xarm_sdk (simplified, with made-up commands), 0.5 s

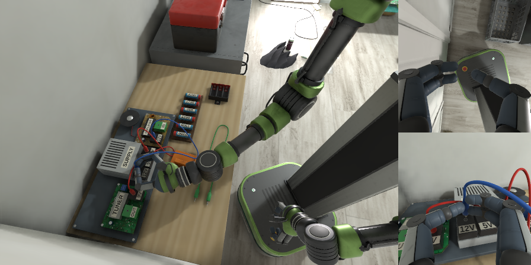R 678 -175 952, 79 -61 -9, -61 -79 5, 2, tips 0 -8 127, 12 10 130, -12 12 132. L 281 99 742, 23 -11 -97, -43 -90 0, 21, tips 0 19 130, 12 -19 130, -12 -19 130. Base. Camera 550 135 1585, -13 -50 -86, -95 30 -3
right.set_servo_cartesian([678.1, -174.6, 952.2, 152.2, -84.0, -9.8])
right.set_gripper_position(13)
right.move_thumb(0.0, -8.5, 126.5)
right.move_index(11.5, 9.5, 129.8)
right.move_middle(-11.5, 11.5, 131.6)
left.set_servo_cartesian([281.1, 98.6, 741.6, -179.8, -15.0, -25.4])
left.set_gripper_position(140)
left.move_thumb(0.0, 19.4, 129.7)
left.move_index(11.5, -18.6, 130.2)
left.move_middle(-11.5, -18.6, 130.2)
base.move(0.0, 0.0, 0.0)

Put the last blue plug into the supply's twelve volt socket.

right.set_servo_cartesian([679.2, -173.7, 942.9, 151.9, -84.0, -9.2])
right.set_gripper_position(0)
right.move_thumb(0.0, 9.5, 112.0)
right.move_index(11.5, -7.1, 119.3)
right.move_middle(-11.5, -7.9, 119.0)
left.set_servo_cartesian([281.0, 98.5, 741.7, -179.8, -15.0, -25.4])
left.set_gripper_position(146)
left.move_thumb(0.0, 20.1, 129.6)
left.move_index(11.5, -18.9, 130.5)
left.move_middle(-11.5, -18.9, 130.5)
base.move(0.1, 0.0, 0.0)
